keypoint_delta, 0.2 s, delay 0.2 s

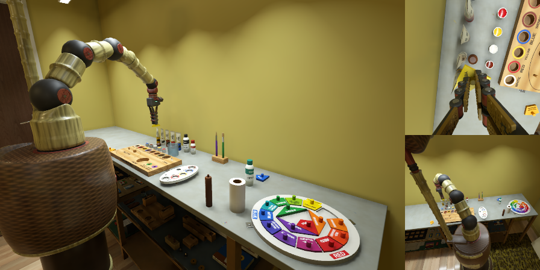R -363 256 1471, 0 100 0, -52 0 -85, 9. Base. Camera 446, -1 25 97, 100 3 0

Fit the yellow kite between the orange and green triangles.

R575499404500500486498500511 B500500500
